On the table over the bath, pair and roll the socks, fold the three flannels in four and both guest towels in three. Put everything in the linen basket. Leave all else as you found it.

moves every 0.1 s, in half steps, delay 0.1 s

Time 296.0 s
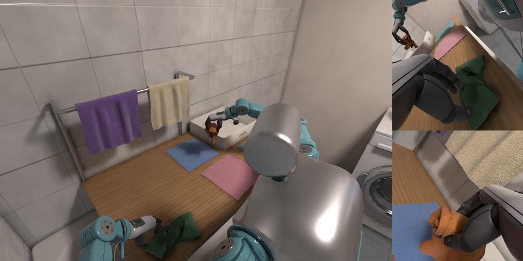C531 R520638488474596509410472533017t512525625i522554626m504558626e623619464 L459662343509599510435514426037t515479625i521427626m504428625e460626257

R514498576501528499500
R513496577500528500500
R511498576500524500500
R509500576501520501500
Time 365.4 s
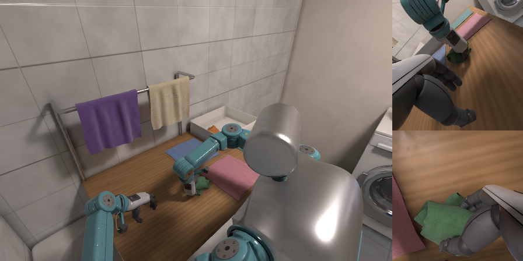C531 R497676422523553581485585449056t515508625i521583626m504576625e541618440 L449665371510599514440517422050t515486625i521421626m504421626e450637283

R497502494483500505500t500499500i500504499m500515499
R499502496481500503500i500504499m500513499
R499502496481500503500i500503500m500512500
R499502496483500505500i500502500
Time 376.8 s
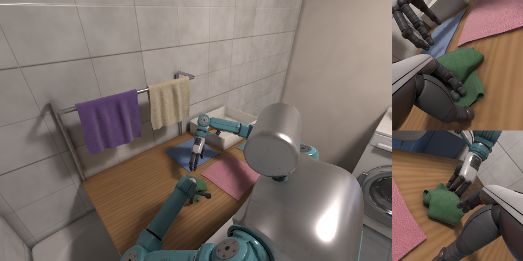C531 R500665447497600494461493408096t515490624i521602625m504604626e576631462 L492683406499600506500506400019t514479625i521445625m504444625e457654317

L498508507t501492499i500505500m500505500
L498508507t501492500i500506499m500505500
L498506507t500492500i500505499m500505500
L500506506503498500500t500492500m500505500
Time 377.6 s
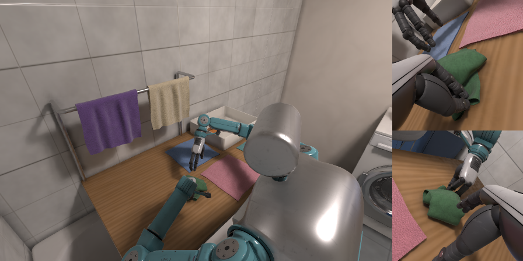C531 R500665447497600494461493408096t515490624i521602625m504604626e576631462 L492682408500600509501509400000t515465626i521453625m504453625e457654318

Lt500490499
Lt501489499
Li500499500
Lt501490496i500503499m501503498
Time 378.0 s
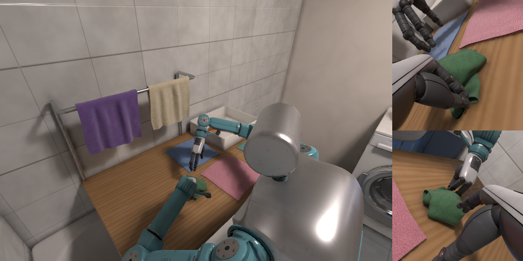C531 R500665447497600494461493408096t515490624i521602625m504604626e576631462 L492682408500600509501509400000t515461627i521451625m503452626e457654318

Lt501485495i499508497m501505497
Lt501485495
Li499508497
hold
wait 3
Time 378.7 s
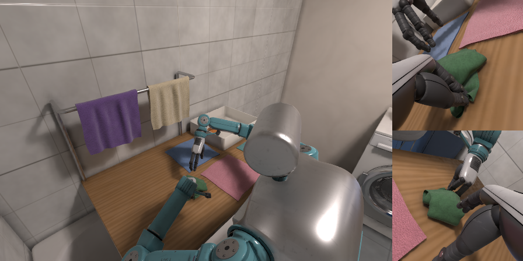C531 R500665447497600494461493408096t515490624i521602625m504604626e576631462 L492683408500600509501509400000t515459626i521451625m504452626e457654318

hold
L496500493500502500500
L494492484500504500500
L489484472503506500500
L486480467504508499500
L482482462504510499500
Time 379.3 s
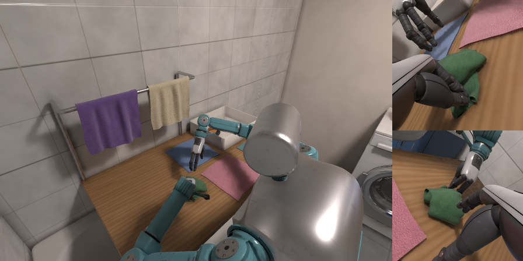C531 R500665447497600494461493408096t515490624i521602625m504604626e576631462 L490680404500599510498510401000t514459626i521451625m504453625e455652311

R500500500 L480486459504514499500e482476444
L477490456504514499500
L475492458504514499500
L475490458504514499500t501498499i500499500m500496500
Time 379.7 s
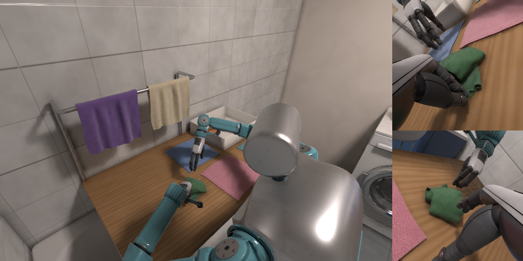C531 R500665447497600494461493408096t515490624i521602625m504604626e576631462 L486677395502599514488514402000t514458625i521451625m504454625e452648299

L474490459504516499500i500498500
L472486463504516499500t501498499i500499500
L472480466503516500500t501496499
L473472473503514500500i500499500
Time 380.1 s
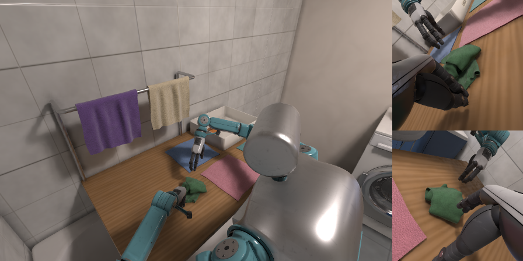C531 R500665447497600494461493408096t515490624i521602625m504604626e576631462 L480675387504599517477517404000t514460625i521451625m504450625e451642287

L474466477504512499500
L476462482503510497500
L480458486501510499500t501496498
L485456492501510499500i500498500
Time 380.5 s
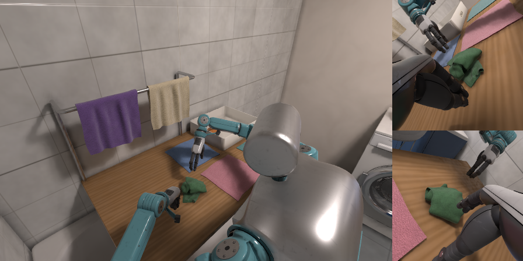C531 R500665447497600494461493408096t515490624i521602625m504604626e576631462 L475667382506598519469520407000t514460625i521451625m504450625e451637282

L489454497501510499500
L492454500500508500500t501495499i500499500
L493452504t501495499
L494452505500502500500
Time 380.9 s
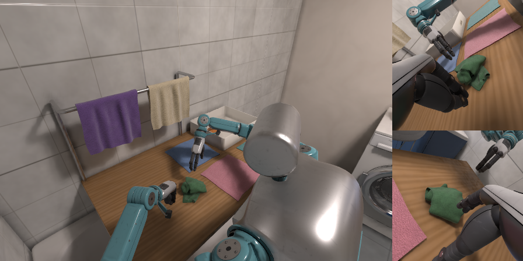C531 R500665447497600494461493408096t515490624i521602625m504604626e576631462 L473657381507598519463521409000t513460625i521452625m504450625e449634283

L495452507500502500500i501498500
L496458504t501496498
L496462504500502500500
L497472503i500497500e495482510
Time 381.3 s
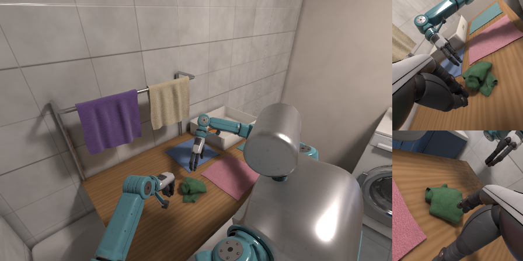C531 R500665447497600494461493408096t515490624i521602625m504604626e576631462 L472647382508598519462521410000t513460625i521452625m504450625e448630287

L499482501500502500500t501495499i500498500
L499490501m500501500
hold
Lt501496499i501497500m500500501
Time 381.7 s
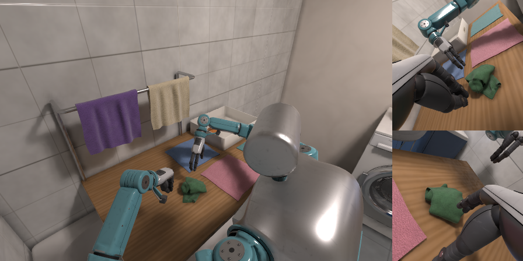C531 R500665447497600494461493408096t515490624i521602625m504604626e576631462 L472644383508598519461521410000t513460625i521452625m504450625e447629288

Lt501497499m500499500
hold
hold
Lt501496499m500501500
Lm500501500
hold
hold
Lt501497499
hold
hold
Lt501496499
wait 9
Lt501497499
hold
hold
Lt501496499
hold
hold
hold
hold
hold
hold
hold
R499500490
R498500480 Lt501501500i501493502m500496501
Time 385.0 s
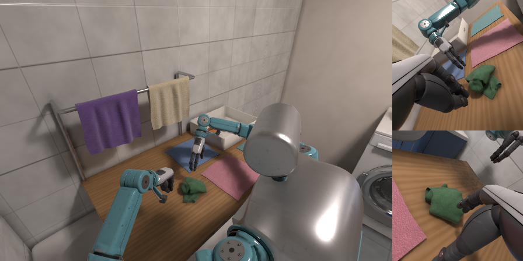C531 R500665446497600494461493408096t515490624i521602625m504604626e576631462 L472644383508598519461521410000t513460625i522452625m504450625e447629288

R496500469 L500502500t501514501i502481503m500489501
R495500461500498500500 L500504500t501525500i501472501m500479500
R495500456 L501506499500498500500t500524499i500474499m500477499
R497500455500498500500 L501506499i499481498m500483500
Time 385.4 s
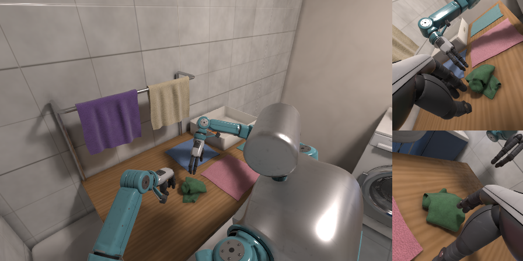C531 R499665438497600494462493408096t515490624i521602625m504604626e575632462 L472644383508598519461521410037t514481625i523427627m504430625e447629287

R497500455500498500500e496500498 L503508500t500506499i499492498m500490500
R497500455500496500500e493498498 L504510502500498500500
R497502455e492502497 L504512502t501500500i499501499
R498508456501500499500e493506495 L507514502497496500500
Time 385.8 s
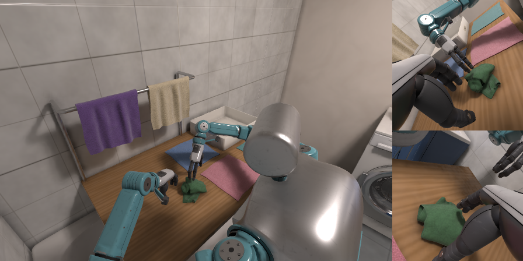C531 R498665428497600494464494407096t515490624i521602625m504604626e574632461 L472646383508598519463521410052t514487624i522420625m504421625e448630287

R500516457503500497500e493508495 L510516502t501499500
R499524463e493510495 L512518505499496501500i500501500
R500536479503500500500 L514522504499492501500
R500542497 L515524502496490501500
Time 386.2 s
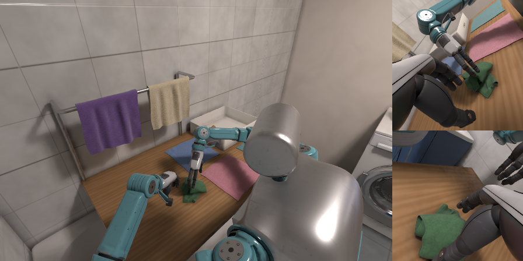C531 R498670421499600497464496407096t515490624i521602625m504604626e573634460 L475650384506598518466519408051t515486624i521421625m504420625e448631287

R501540507500500500500 L518528502496488501500
R501532516 L520530504499488501500
R500516527 L521532503497488500500
R501502540 L523530501497486500500
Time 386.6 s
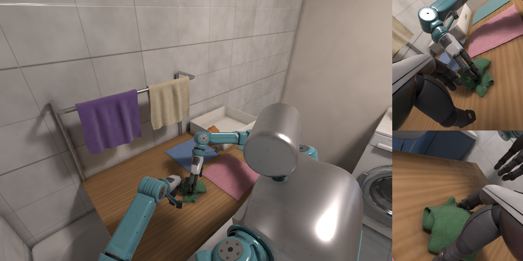C531 R498677425499600496463496407096t515490624i521602625m504604626e574637460 L479657384504599516475516405051t515486624i521421625m504420625e448633288

R500496545 L521528503496486501500
R500496545 L520526501496488501500
R500498545 L518524502496490501500
R499500547 L518522502497490500500
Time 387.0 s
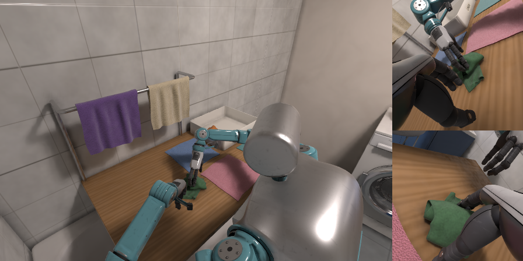C531 R498676434498600496464496407096t515490624i521602625m504604626e575636461 L483663384502599513484513402051t515486624i521421625m504420625e448636291

R500502548 L517518504497492500500
R500502545 L514518504496492501500
R503500543500502500500 L518520508496490501500
R505494539499506501500 L519522512497490500500
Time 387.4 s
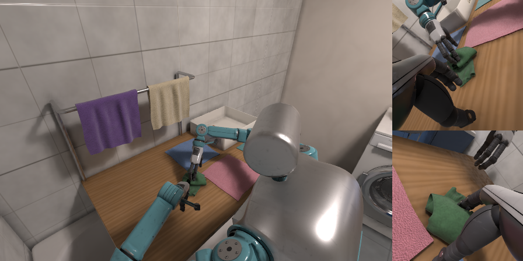C531 R499677444498600496463496407096t515490624i521602625m504604626e574636461 L487667385501599510490511401051t515486624i521421625m504420625e449639295

R507478529499510501500 L515518516497492500500
R506464516499510501500e515478511 L510514518
R504460507499510501500 L508510515499496501500
R503464503497508500500 L505508512
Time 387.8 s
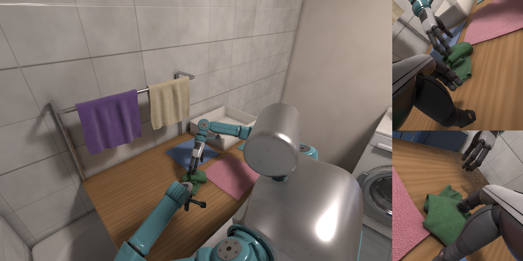C531 R500670448497600495457494410096t515490624i521602625m504604626e577632463 L489670389500600509495509401051t515486624i521421625m504420625e449642300

R503472503 L502504509
R501480501499502501500 L503502506
L501502504
R500498500500502500500
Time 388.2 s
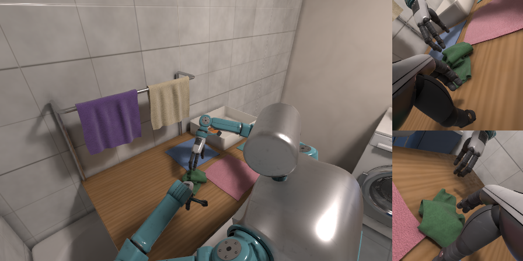C531 R500666449496600494455493411096t515490624i521602625m504604626e578631463 L490671390500600509495509401051t515486624i521421625m504420625e450642302

hold
hold
hold
R501500501t500505501i500499500m500498500 L498500507t500497500i500503500m500503500
R503500503500502500500t500510501i500494500m500492500 L496500517499502501500i500502500m500501500
